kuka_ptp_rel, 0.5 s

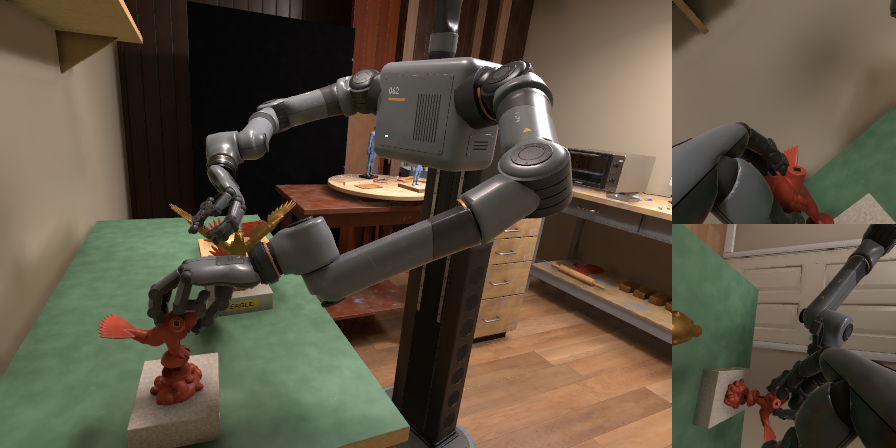R joints 49 58 -63 108 83 -24 -78, 619 -43 234, 72 25 -65, -33 94 0, 43, tips 17 17 123, 26 77 125, 6 76 124, -13 40 67. L joints 46 48 -73 74 -31 -17 108, 715 130 161, 46 -16 -87, -82 30 -48, 37, tips 16 -21 123, 26 -73 125, 6 -76 124, -14 -43 57. Torso joints 801. Base. Camera 847 660 476, -59 -76 -29, -80 59 7

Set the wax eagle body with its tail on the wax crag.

R: GRIP(43.3)
L: PTP_REL {A1 -2.26, A2 -1.99, A3 2.50, A4 -2.37, A5 -3.04, A6 1.24, A7 0.28}
L: GRIP(22.2)
